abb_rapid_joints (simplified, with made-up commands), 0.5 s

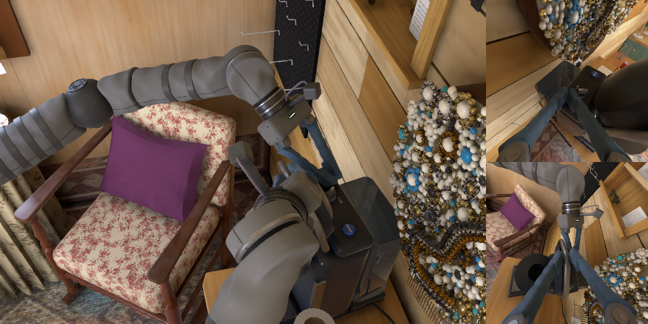R joints 100 19 -56 66 -109 87 92, 675 29 444, 37 75 -55, 77 10 64, 13. L joints 101 26 -79 52 -88 72 130, 790 105 322, 48 -63 -61, -80 -59 -2, 0. Camera 482 -421 1038, 17 64 -75, 97 -26 0
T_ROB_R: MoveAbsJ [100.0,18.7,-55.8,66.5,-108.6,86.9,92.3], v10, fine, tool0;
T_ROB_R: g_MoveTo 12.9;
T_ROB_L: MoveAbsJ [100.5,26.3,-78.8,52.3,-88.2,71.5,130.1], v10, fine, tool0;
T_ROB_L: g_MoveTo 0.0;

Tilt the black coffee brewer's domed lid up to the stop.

T_ROB_R: MoveAbsJ [100.3,18.0,-56.0,64.9,-108.4,87.1,91.6], v20, fine, tool0;
T_ROB_R: g_MoveTo 0.6;
T_ROB_L: MoveAbsJ [99.3,26.1,-79.6,52.1,-88.3,72.2,129.6], v40, fine, tool0;
